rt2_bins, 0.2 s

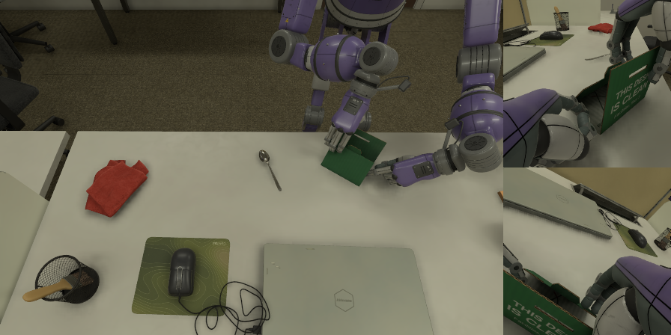R 497 -64 61, 0 0 -100, 89 -45 0, 44, tips 15 17 125, 21 75 125, 4 77 125, -12 73 122. L 533 64 2, -41 -30 -86, -59 81 0, 0, tips 33 -77 95, 30 -110 121, 6 -40 64, -10 -38 59. Base. Camera 1007 -232 718, -51 -9 -86, -16 99 -1

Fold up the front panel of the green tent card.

0 127 128 128 128 128 128 136 128 128 128 128 129 128 128 127 128 128 128 128 128 128 128 128 128 128 255 128 128 128 128 129 128 128 128 128 128 128 128 128 128 128
